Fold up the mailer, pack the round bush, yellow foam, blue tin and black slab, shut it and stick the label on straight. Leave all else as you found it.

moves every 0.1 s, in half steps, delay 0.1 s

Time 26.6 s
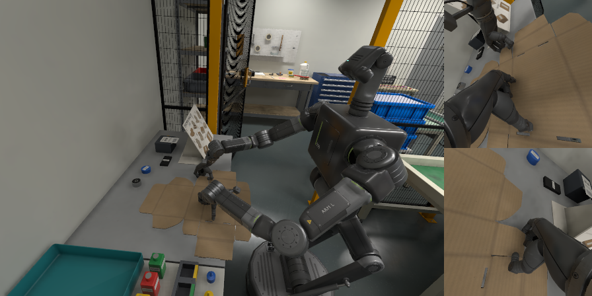C529 R485678474521597489414524544025t517520606i516575608m506543574r490540566l478539560e566626506 L494676420499600500526500404074t515514621i515394624m506457575r490459566l478461560e553623343

R510502497503476506500e514500524
R508494497503478506500 Li499497498
R505480491500488502500i500497499
R500468486i500496499 Li500497498
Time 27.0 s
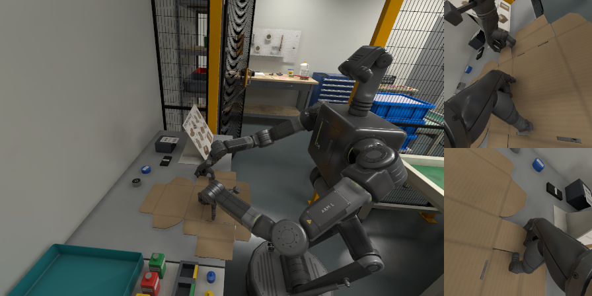C529 R486677474519598493409520535026t516520606i516577608m506544575r490540566l478539560e568626509 L494676420499600500526500404074t515514621i515395624m506457575r490459566l478461560e553623343

R499462478i501495499
R497458468 Li500496498
R496458460i501495498
R495462450
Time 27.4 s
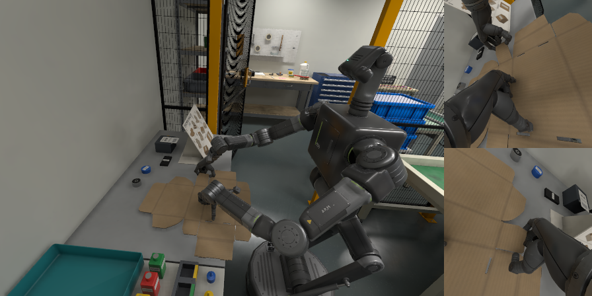C529 R486669469520598492408521534024t516519606i516575608m506543574r490540566l478539560e565624508 L494676420499600500526500404074t515514621i515394624m506457575r490459566l478461560e553623343

R494470444m500501500 Li500495498
R492480443496500503500 Li500495497
R492492443492502503500 Li500495497
R492504445486502504500i500499500
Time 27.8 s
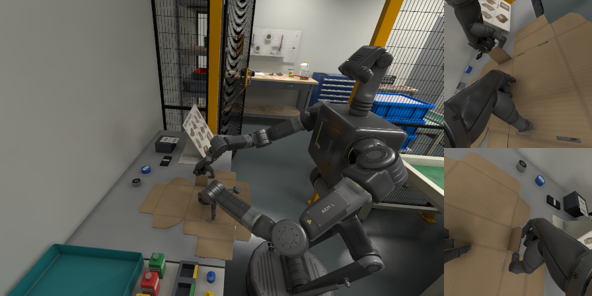C529 R485665459519598491408521534023t516520606i517572607m506544574r490540566l478539560e562623503 L494676420500600500526500404074t515514621i515394623m506457575r490459566l478461560e553623343

R494516444483504507500i500500501
R495528452479504507500
R496536456477504509500i500501500 Li499494497
R495544464479504507500i500501500e517522490
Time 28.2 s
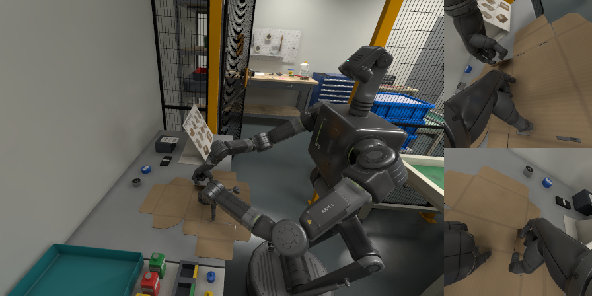C529 R484668449515597479408521534024t516520606i517572607m506544574r490540566l478539560e563626497 L494676420500600500527500404074t515514621i515394623m506457575r490459566l478461560e553623343

R496544470485504506500 Lt500494502
R497512476490504503500i500502501
R497474482
R496444486
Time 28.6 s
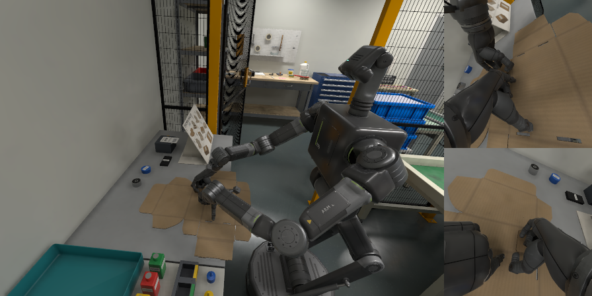C529 R483671442510595470408521534025t516520606i517574608m506544574r490540566l478539560e565629495 L494676420499600500526500404074t515514622i515394624m506457575r490459566l478461560e553623343

R499442490502498502500 Li500493496
R509444495509492507500
R523446503516484512500 Li500492496
R534448509520480515500
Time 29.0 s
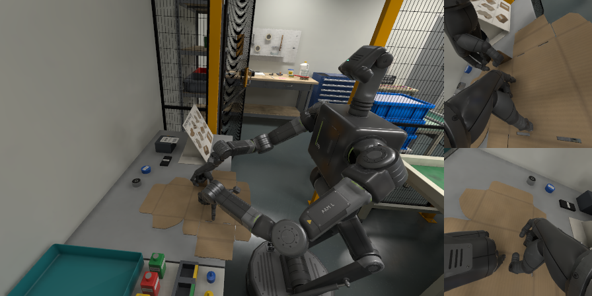C529 R485661441507597475406515531025t516520606i517575608m506544574r490540566l478539560e563627497 L494676420500600500526500404074t515514622i515394623m506457575r490459566l478461560e553623344

R532450510518480516500
R521468507514488510500
hold
hold
